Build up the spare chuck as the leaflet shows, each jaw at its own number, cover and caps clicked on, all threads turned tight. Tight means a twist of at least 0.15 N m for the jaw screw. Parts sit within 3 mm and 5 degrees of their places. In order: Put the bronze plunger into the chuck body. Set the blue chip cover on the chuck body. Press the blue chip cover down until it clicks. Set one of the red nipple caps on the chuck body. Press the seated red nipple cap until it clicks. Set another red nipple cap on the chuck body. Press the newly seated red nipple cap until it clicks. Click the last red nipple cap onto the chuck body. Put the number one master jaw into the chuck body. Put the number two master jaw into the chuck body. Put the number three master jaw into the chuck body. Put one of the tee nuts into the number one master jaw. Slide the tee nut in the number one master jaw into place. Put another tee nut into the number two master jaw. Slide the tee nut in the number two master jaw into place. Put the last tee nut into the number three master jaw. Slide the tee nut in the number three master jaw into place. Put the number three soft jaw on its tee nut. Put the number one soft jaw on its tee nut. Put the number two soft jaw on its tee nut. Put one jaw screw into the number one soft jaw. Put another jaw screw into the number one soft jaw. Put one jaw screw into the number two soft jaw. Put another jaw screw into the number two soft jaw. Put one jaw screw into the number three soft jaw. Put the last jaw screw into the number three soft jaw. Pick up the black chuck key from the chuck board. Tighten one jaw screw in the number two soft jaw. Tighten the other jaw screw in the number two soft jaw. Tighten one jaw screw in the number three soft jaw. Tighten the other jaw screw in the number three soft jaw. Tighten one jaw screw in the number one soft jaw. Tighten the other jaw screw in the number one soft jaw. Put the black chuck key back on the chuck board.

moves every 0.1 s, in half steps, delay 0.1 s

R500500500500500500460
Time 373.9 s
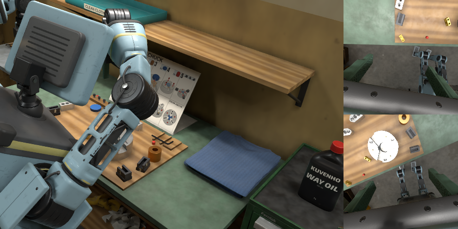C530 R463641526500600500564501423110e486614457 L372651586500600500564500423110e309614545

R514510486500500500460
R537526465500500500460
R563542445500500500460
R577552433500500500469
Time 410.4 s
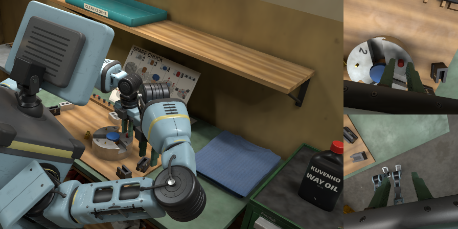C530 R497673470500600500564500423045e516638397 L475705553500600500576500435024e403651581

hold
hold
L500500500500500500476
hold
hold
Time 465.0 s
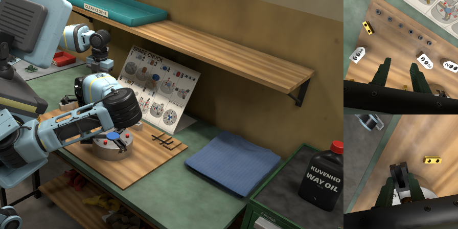C530 R436710548500600500488500599029e475638483 L435690620500600500592500462041e361650635

R502498500
hold
hold
R518498502
R534498503
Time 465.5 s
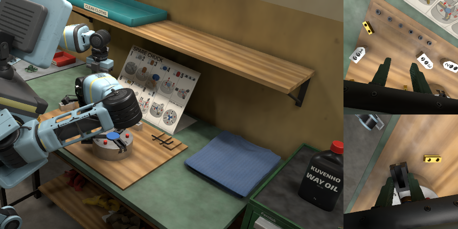C530 R436710548500600500488500599029e475638483 L435690620500600500592500462041e361650635

R542498503e504502484
R542498503
R534498503500500500500
R524498502
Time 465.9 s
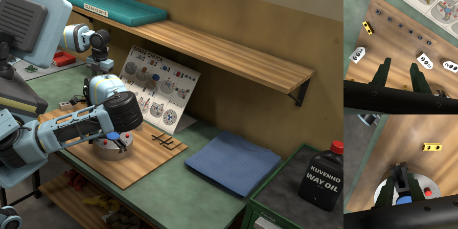C530 R445710549500600500488500599029e476639480 L435690620500600500592500462041e361650635

R512498502
hold
R502498500
R500500500500500500512
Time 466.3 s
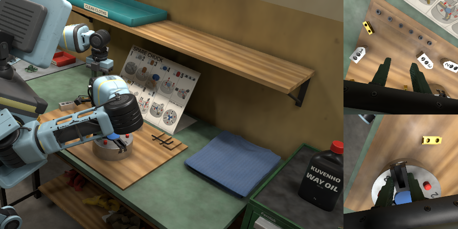C530 R447710549500600500488500599029e477640479 L435690620500600500592500462041e361650635

hold
hold
hold
hold
hold
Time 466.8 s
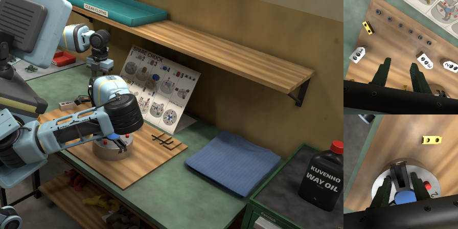C530 R447710549499600500488500599041e477640479 L435690620500600500592500462041e361650635

R500484500 L468500505
R498466502500498500487 L432500511
R488458510500480500500 L402498518
R478462516500458498500 L390498520
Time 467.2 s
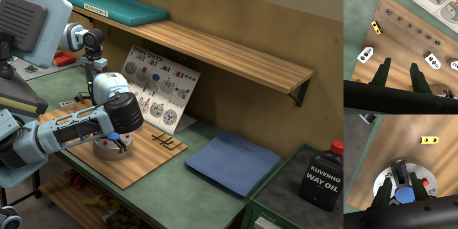C530 R447705550499600500485500599031e477639478 L426691622500600500592500462041e355650639

R470482525500434500500 L386500520
R465504533500418500500e493508546 L390500518498500502500e394508524
R461516537500410500500e491512552 L412500516e412504516
R459516535500408500500 L438498511
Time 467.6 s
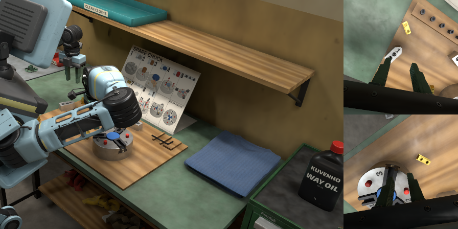C530 R440703556500600500438500579028e475639485 L402691626500600500592500462041e332653646

R461524533500410500500 L468500505
R465532531500416500500
R470532525500434500500 L500500500
R480526516500456500500
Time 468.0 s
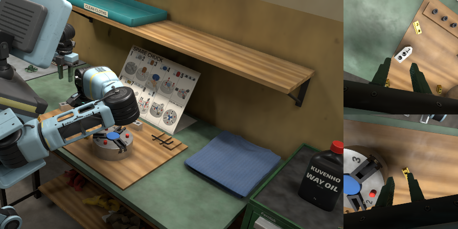C530 R432709562500600500403500525028e473644496 L396690627500600500592500462041e324653646

R490516508500476500500
R496506502 L500500500
hold
hold
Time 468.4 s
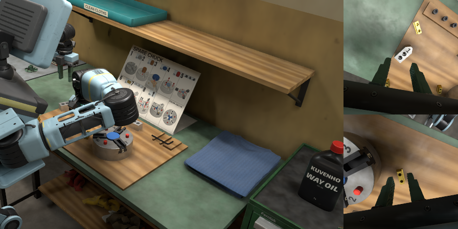C530 R430711564500600500401500510028e473647500 L396690627500600500592500462041e324653646

R504526502
R508552502500502502500e504520504
R506556500e504522504
R502542500
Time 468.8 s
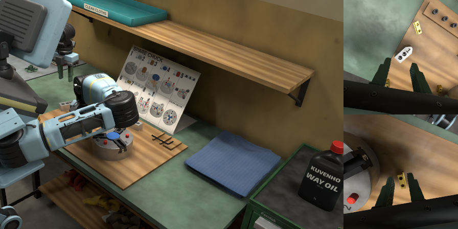C530 R431718564500600500401500511028e473649501 L396690627500600500592500462041e324653646

R498524500
R500508500
hold
R500500500500500500472
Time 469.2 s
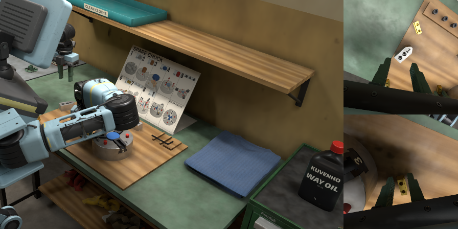C530 R431723564500600500401500511028e474652501 L396690627500600500592500462041e324653646

hold
hold
hold
hold
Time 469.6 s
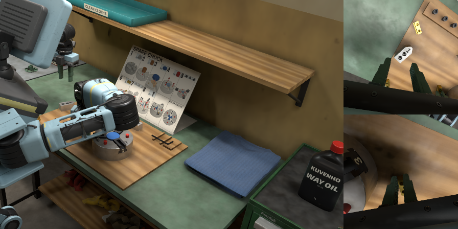C530 R431723564500600500401500511011e474652501 L396690627500600500592500462041e324653646

hold
R500490500
R502474498
R516440490500494498500
R532414475500486500500
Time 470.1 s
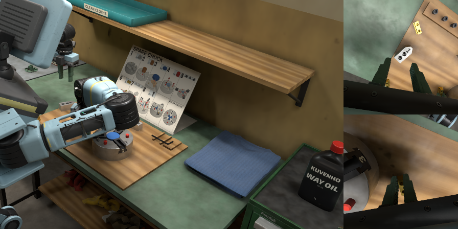C530 R431719564500600500401500510011e474651501 L396690627500600500592500462041e324653646

R553416457500476500500
R571434441500466500500
R583460432500462500500
R589482430498460500500e520510402
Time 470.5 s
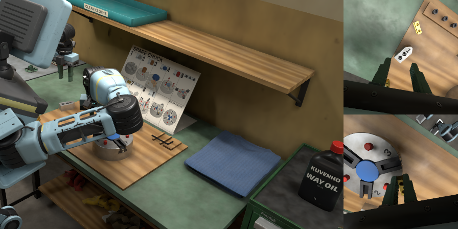C530 R444702554500600501401500490011e477645486 L396690627500600500592500462041e324653646

R591498428498458500500e514518406
R589504428498458500500e510524406
R589510426500458500500e504528408
R587514430500458500500e498526418
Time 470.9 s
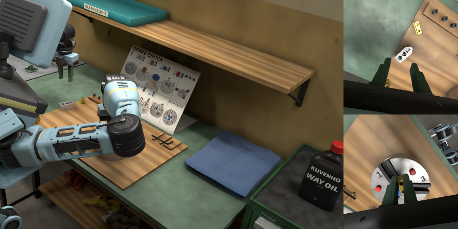C530 R464702538500600500408500460011e481649465 L396690627500600500592500462041e324653646

R571512443498466500500
R551508459498476500500
R526504480500486500500
hold
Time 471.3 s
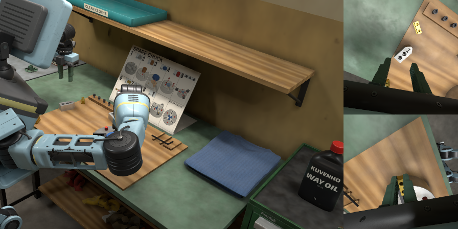C530 R478704527500600500420500441011e480654450 L396690627500600500592500462041e324653646

hold
hold
hold
R502504502502502500500
R502508502504502502500
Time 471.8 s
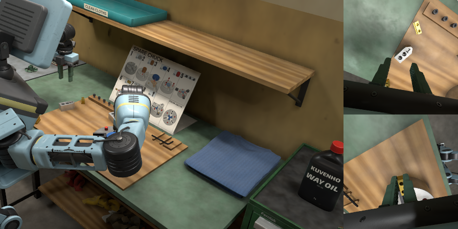C530 R478704527500600500420500440011e480655449 L396690627500600500592500462041e324653646

R502512502504504502500
R500510502504504502500
R500510500504504504500
R498510500504504504500
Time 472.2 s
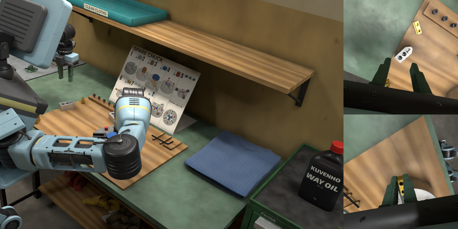C530 R478707527499600503419500442011e480656448 L396690627500600500592500462041e324653646

R498512500504504504500
R498512502504502502500
R498510502504502502500
R498506502504502502500
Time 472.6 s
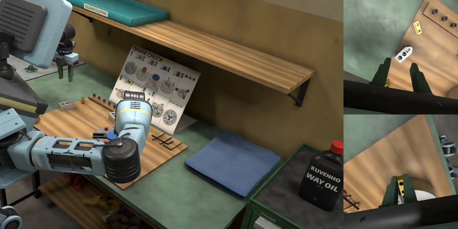C530 R478709528496600506417500444011e480658447 L396690627500600500592500462041e324653646

R498504502
R496502504
R496500504
hold
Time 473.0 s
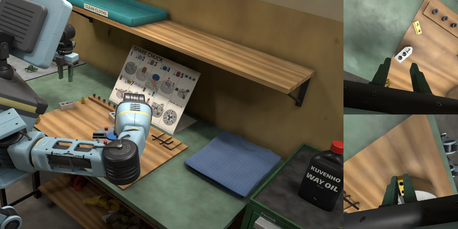C530 R478710528495600507417500445011e480659446 L396690627500600500592500462041e324653646

R498500502
R496502502
hold
R496502502
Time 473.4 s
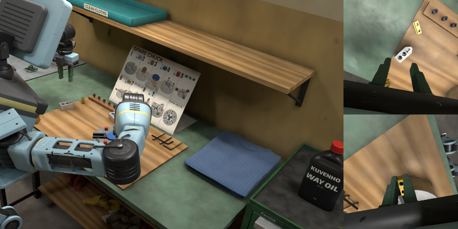C530 R477710528495600507417500445011e480658447 L396690627500600500592500462041e324653646

R496500504
R498498506496498498500
R498496506492494496500
R498494508492492494500
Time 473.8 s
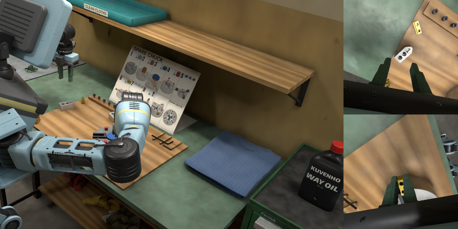C530 R476710529496600505417500444011e480658448 L396690627500600500592500462041e324653646

R498496508492494494500
R498496506494496494500
hold
R500498502500498500500
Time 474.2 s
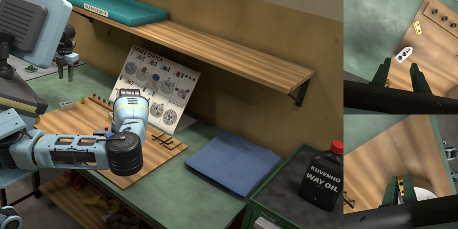C530 R476710531500600500420500440011e481657453 L396690627500600500592500462041e324653646

R500498500
hold
R498498502
R494498508
R492498512
